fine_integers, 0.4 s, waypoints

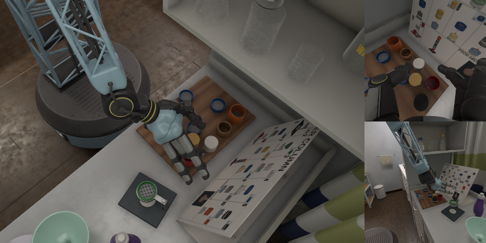R 778 -116 111, 58 48 -66, 65 -76 2, 63, tips 0 -44 176, 30 123 159, 0 42 178, -30 123 159. Camera 968 -471 909, -28 39 -87, 74 67 6
77840,-11638,11081,-24750,-9221,-11351,6310,0,-4422,17557,3034,12263,15891,0,4217,17777,-3034,12261,15892

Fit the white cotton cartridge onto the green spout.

78141,-9034,8505,-23987,-10349,-10742,6347,0,-4290,17559,3034,12520,15641,0,4069,17777,-3034,12517,15644
